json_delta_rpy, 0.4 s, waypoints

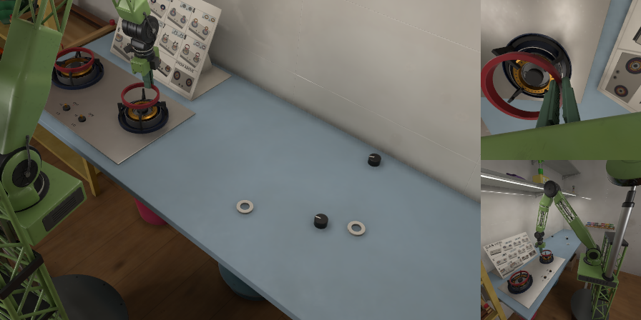R 645 2 963, 0 0 -100, 98 17 0, 7. Base. Camera -467 -1064 2077, 61 38 -70, 53 -85 0

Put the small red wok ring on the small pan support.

{"arm": {"position": {"x": -1.3, "y": -1.1, "z": -24.1}, "rotation": {"roll": 0.0, "pitch": 0.3, "yaw": 0.0}, "grip": 0.00}, "base": {"forward": -0.1, "left": 0.0, "turn_left": 0.0}}
